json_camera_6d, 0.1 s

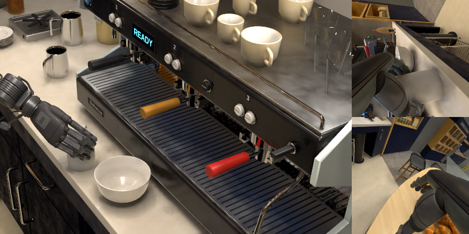R -1049 42 1054, -4 83 55, 65 44 -62, 114, tips 18 -13 147, 25 124 148, 5 125 149, -15 125 145, -33 123 122. L -268 80 1656, 66 37 66, -45 -50 74, 71, tips 18 -10 148, 25 -102 149, 5 -95 149, -15 -93 145, -33 -105 130. Camera 1041, 4 -84 -55
{"right": {"position": [-1.049, 0.042, 1.054], "rotation": [0.760, -0.333, 0.558, 0.648, 0.440, -0.621], "gripper": 0.114, "thumb": [0.018, -0.013, 0.147], "index": [0.025, 0.124, 0.148], "middle": [0.005, 0.125, 0.149], "ring": [-0.015, 0.125, 0.145], "little": [-0.033, 0.123, 0.122]}, "left": {"position": [-0.268, 0.080, 1.656], "rotation": [-0.599, 0.784, 0.163, -0.453, -0.500, 0.738], "gripper": 0.071, "thumb": [0.018, -0.010, 0.148], "index": [0.025, -0.102, 0.149], "middle": [0.005, -0.095, 0.149], "ring": [-0.015, -0.093, 0.145], "little": [-0.033, -0.105, 0.130]}}

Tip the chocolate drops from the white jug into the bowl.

{"right": {"position": [-1.049, 0.042, 1.054], "rotation": [0.760, -0.332, 0.558, 0.648, 0.439, -0.622], "gripper": 0.114, "thumb": [0.018, -0.013, 0.147], "index": [0.025, 0.124, 0.148], "middle": [0.005, 0.125, 0.149], "ring": [-0.015, 0.125, 0.145], "little": [-0.033, 0.123, 0.122]}, "left": {"position": [-0.268, 0.080, 1.657], "rotation": [-0.599, 0.784, 0.163, -0.453, -0.500, 0.738], "gripper": 0.052, "thumb": [0.018, -0.028, 0.147], "index": [0.025, -0.093, 0.149], "middle": [0.005, -0.092, 0.148], "ring": [-0.015, -0.093, 0.145], "little": [-0.033, -0.106, 0.130]}}
